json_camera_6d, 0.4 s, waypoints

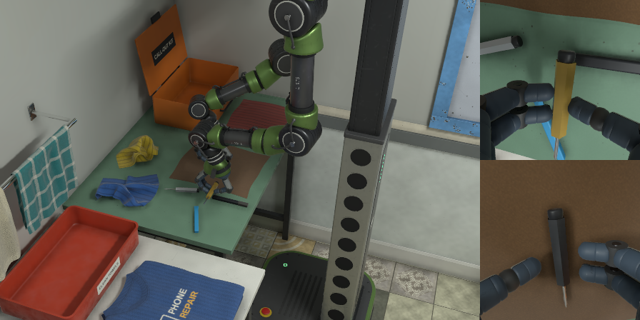R -103 7 2277, -11 77 63, -93 -30 20, 33, tips 0 -26 129, 12 25 131, -12 25 130. L -97 109 2083, -20 73 65, 92 37 -13, 12, tips 0 15 128, 12 -14 130, -12 -14 130. Base. Camera 1401, 1 -80 -60
{"right": {"position": [-0.103, 0.007, 2.277], "rotation": [-0.344, 0.564, -0.751, -0.932, -0.302, 0.200], "gripper": 0.033, "thumb": [0.000, -0.026, 0.129], "index": [0.012, 0.025, 0.131], "middle": [-0.012, 0.025, 0.130]}, "left": {"position": [-0.097, 0.109, 2.083], "rotation": [0.341, -0.570, 0.747, 0.918, 0.373, -0.135], "gripper": 0.012, "thumb": [0.000, 0.015, 0.128], "index": [0.012, -0.014, 0.130], "middle": [-0.012, -0.014, 0.130]}, "base": [0.000, 0.000, 0.000]}

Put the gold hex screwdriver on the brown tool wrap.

{"right": {"position": [-0.068, -0.065, 2.289], "rotation": [-0.343, 0.564, -0.751, -0.913, -0.389, 0.125], "gripper": 0.034, "thumb": [0.000, -0.026, 0.129], "index": [0.012, 0.025, 0.131], "middle": [-0.012, 0.025, 0.130]}, "left": {"position": [-0.097, 0.109, 2.083], "rotation": [0.341, -0.570, 0.747, 0.918, 0.373, -0.135], "gripper": 0.000, "thumb": [0.000, 0.013, 0.127], "index": [0.012, -0.011, 0.129], "middle": [-0.012, -0.012, 0.129]}, "base": [0.000, 0.000, 0.000]}
